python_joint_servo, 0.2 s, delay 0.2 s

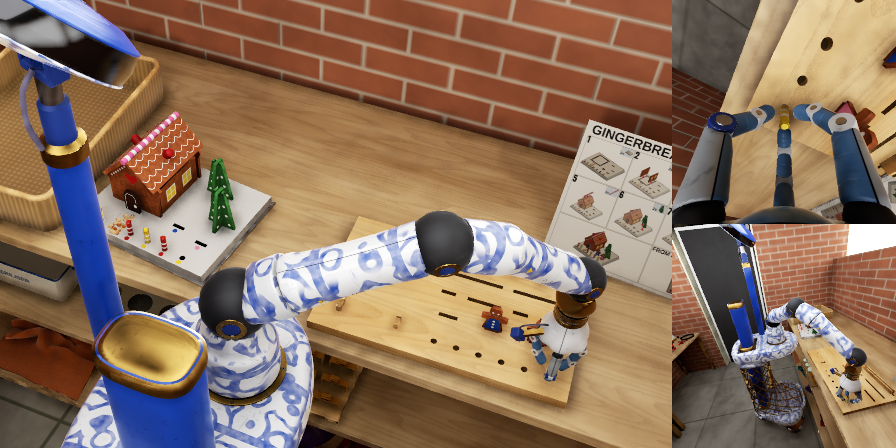R joints 69 59 18 71 -19 53 -50, 359 -495 858, 0 1 -100, 100 4 0, 26, tips 0 -21 146, 18 11 147, -18 11 147. Torso joints 575. Base. Camera -697 -444 2216, 65 24 -72, 38 -92 3
arm.servo_j([1.201, 1.035, 0.307, 1.234, -0.326, 0.928, -0.877])
arm.gripper.move(0.026)
arm.move_thumb(0.000, -0.021, 0.146)
arm.move_index(0.018, 0.011, 0.147)
arm.move_middle(-0.018, 0.011, 0.147)
torso.move(0.575)
base.move(0.000, 0.000, 0.000)

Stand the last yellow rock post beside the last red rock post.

arm.servo_j([1.201, 1.034, 0.307, 1.237, -0.327, 0.924, -0.876])
arm.gripper.move(0.015)
arm.move_thumb(0.000, -0.016, 0.146)
arm.move_index(0.013, 0.008, 0.147)
arm.move_middle(-0.013, 0.008, 0.147)
